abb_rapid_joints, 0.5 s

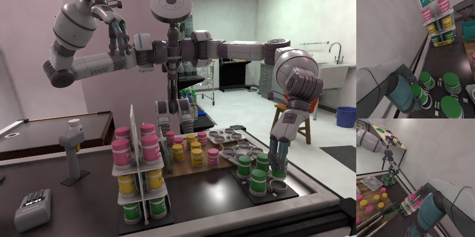R joints 93 62 -27 121 -96 99 -155, 600 -302 488, 0 0 -100, 91 41 0, 119, tips 21 -14 152, 30 130 154, 6 130 155. L joints 111 35 -100 65 111 -44 -31, 921 174 108, -1 0 -100, -63 78 0, 38, tips 21 -29 153, 30 -88 155, 5 -87 155. Torso joints 454. Camera 1427 -241 469, -93 17 -31, 20 98 -7
T_ROB_R: MoveAbsJ [92.9,61.9,-27.3,120.7,-95.9,99.0,-155.1], vmax, fine, tool0;
T_ROB_R: g_MoveTo 119.0;
T_ROB_R: Set_thumb [21.3,-13.6,151.9];
T_ROB_R: Set_index [29.9,129.6,153.6];
T_ROB_R: Set_middle [5.8,130.3,154.5];
T_ROB_L: MoveAbsJ [110.8,35.4,-100.2,64.9,111.2,-43.5,-31.4], vmax, fine, tool0;
T_ROB_L: g_MoveTo 38.1;
T_ROB_L: Set_thumb [21.3,-29.0,153.5];
T_ROB_L: Set_index [29.9,-88.0,154.8];
T_ROB_L: Set_middle [5.2,-87.0,154.7];
Set_torso [454.5];

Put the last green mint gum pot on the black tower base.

T_ROB_R: Set_thumb [21.2,-13.5,151.9];
T_ROB_R: Set_index [30.0,129.5,153.6];
T_ROB_R: Set_middle [5.7,130.2,154.5];
T_ROB_L: MoveAbsJ [109.3,35.0,-99.8,64.1,110.5,-42.5,-32.1], vmax, fine, tool0;
T_ROB_L: g_MoveTo 23.4;
T_ROB_L: Set_thumb [21.6,-40.2,151.4];
T_ROB_L: Set_index [29.6,-80.2,153.4];
T_ROB_L: Set_middle [5.5,-82.3,153.5];
